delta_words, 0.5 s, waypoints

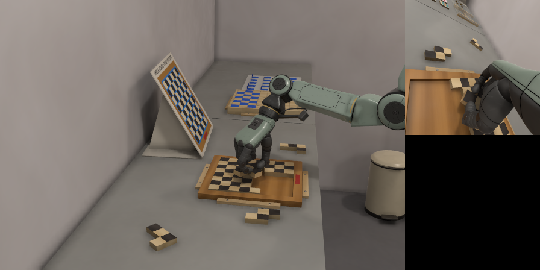R 149 606 1354, -3 100 -1, -78 -3 -62, 12, tips 23 34 130, 24 76 131, 8 53 76, -13 51 67. Base. Camera 660, 0 34 94, 100 0 0

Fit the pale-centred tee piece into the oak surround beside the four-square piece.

R right 39 down 4 away 46 ccw 36 tipright 1 close 12t501516493i503485493m500500500r500500500 B500500500
